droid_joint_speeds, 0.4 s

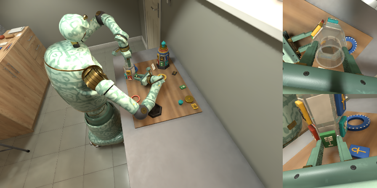R joints 38 48 -37 99 -83 95 -113, 408 -141 51, -33 91 -27, 94 34 0, 31. L joints 126 -1 -98 100 -97 94 -122, 385 -76 168, 1 0 -100, 19 98 0, 52. Torso joints 228. Base. Camera 45 -826 787, 30 55 -78, 80 -59 -11

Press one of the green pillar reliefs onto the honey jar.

[-0.02, -0.06, -0.02, 0.07, -0.02, -0.09, 0.11, 1.00, 0.00, 0.00, 0.00, 0.01, 0.00, 0.00, 0.00, 0.62, 0.000, 0.000, 0.000, 0.000]
